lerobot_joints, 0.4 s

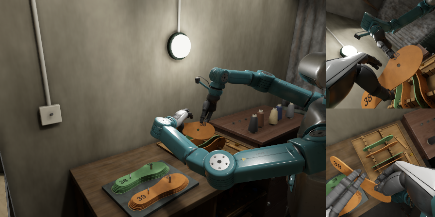R joints 118 1 -90 67 103 -88 153, 541 83 237, 7 69 -72, 13 -72 -68, 0, tips 15 39 124, 23 53 126, 6 53 125. L joints 79 38 -54 64 141 -68 -77, 599 131 217, 12 -71 -69, -1 70 -72, 84, tips 15 3 124, 23 -96 126, 6 -96 125. Torso joints 265. Base. Camera 115 996 614, 55 -78 -30, -81 -58 0
{"right_j1.pos": 118.2, "right_j2.pos": 1.2, "right_j3.pos": -90.1, "right_j4.pos": 66.5, "right_j5.pos": 103.1, "right_j6.pos": -88.3, "right_j7.pos": 153.3, "right_grip.pos": 0, "right_thumb_x.pos": 15.3, "right_thumb_y.pos": 39.1, "right_thumb_z.pos": 124.1, "right_index_x.pos": 23.4, "right_index_y.pos": 53.2, "right_index_z.pos": 125.5, "right_middle_x.pos": 5.9, "right_middle_y.pos": 53.1, "right_middle_z.pos": 124.9, "left_j1.pos": 78.6, "left_j2.pos": 37.5, "left_j3.pos": -53.5, "left_j4.pos": 64.1, "left_j5.pos": 141.4, "left_j6.pos": -68.1, "left_j7.pos": -77.4, "left_grip.pos": 87, "left_thumb_x.pos": 14.9, "left_thumb_y.pos": 2.6, "left_thumb_z.pos": 124.1, "left_index_x.pos": 23.4, "left_index_y.pos": -96.5, "left_index_z.pos": 125.5, "left_middle_x.pos": 6.1, "left_middle_y.pos": -96.0, "left_middle_z.pos": 125.3, "t1.pos": 264.6, "forward.pos": 0.0, "left.pos": 0.0, "turn_left.pos": 0.0}

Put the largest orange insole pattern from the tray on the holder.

{"right_j1.pos": 118.2, "right_j2.pos": 1.3, "right_j3.pos": -90.1, "right_j4.pos": 66.6, "right_j5.pos": 103.1, "right_j6.pos": -88.3, "right_j7.pos": 153.3, "right_grip.pos": 0, "right_thumb_x.pos": 17.1, "right_thumb_y.pos": 55.3, "right_thumb_z.pos": 118.1, "right_index_x.pos": 21.2, "right_index_y.pos": 43.0, "right_index_z.pos": 121.4, "right_middle_x.pos": 5.6, "right_middle_y.pos": 48.6, "right_middle_z.pos": 122.9, "left_j1.pos": 72.1, "left_j2.pos": 39.1, "left_j3.pos": -46.2, "left_j4.pos": 66.1, "left_j5.pos": 142.1, "left_j6.pos": -67.6, "left_j7.pos": -69.5, "left_grip.pos": 88, "left_thumb_x.pos": 15.3, "left_thumb_y.pos": 2.4, "left_thumb_z.pos": 124.2, "left_index_x.pos": 23.4, "left_index_y.pos": -96.6, "left_index_z.pos": 125.5, "left_middle_x.pos": 6.0, "left_middle_y.pos": -96.2, "left_middle_z.pos": 125.3, "t1.pos": 264.6, "forward.pos": 0.0, "left.pos": 0.0, "turn_left.pos": 0.0}
